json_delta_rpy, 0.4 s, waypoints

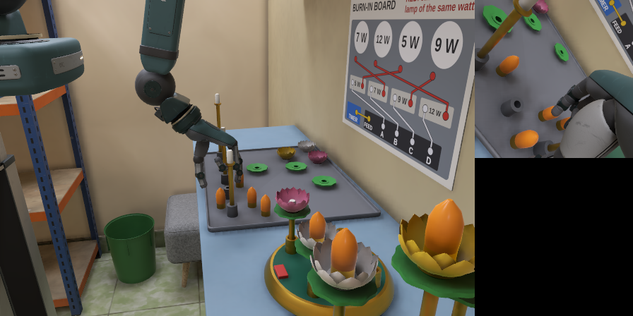R 429 -27 872, 2 -16 -99, 99 12 0, 39, tips 15 10 124, 15 84 125, 6 44 74. Base. Camera 371 -736 1193, 13 92 -36, 99 -15 -3

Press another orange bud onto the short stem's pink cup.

{"arm": {"position": {"x": 1.0, "y": 0.0, "z": -30.6}, "rotation": {"roll": -0.1, "pitch": 0.0, "yaw": -0.1}, "grip": 0.29, "thumb": {"thumb_x": 0.0, "thumb_y": 7.9, "thumb_z": 0.0}, "index": {"index_x": 0.0, "index_y": -10.1, "index_z": 0.0}, "middle": {"middle_x": 0.0, "middle_y": 0.0, "middle_z": 0.1}}}
